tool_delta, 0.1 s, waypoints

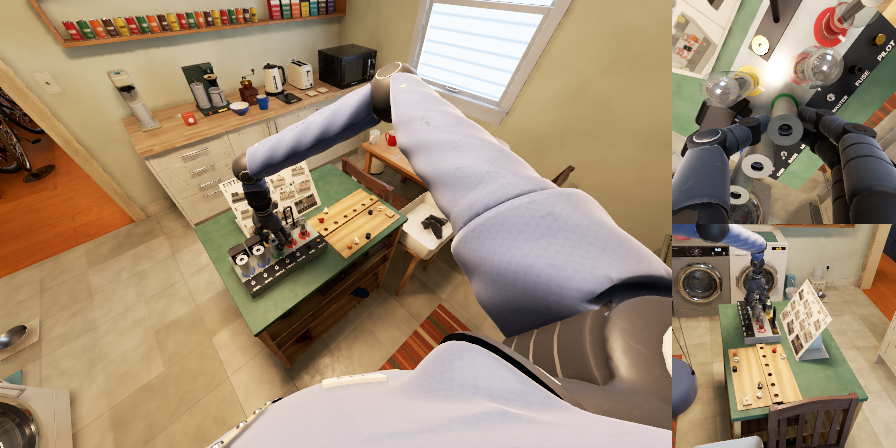R -245 740 537, 0 100 -1, 94 0 -34, 31, tips 0 -28 176, 15 26 178, -15 26 177. Base. Head -17 49. Camera 1719, 1 76 65, 100 -1 0

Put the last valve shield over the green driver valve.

R499501512500500500485t500527490i500478493m500479493 B500500500 E501500
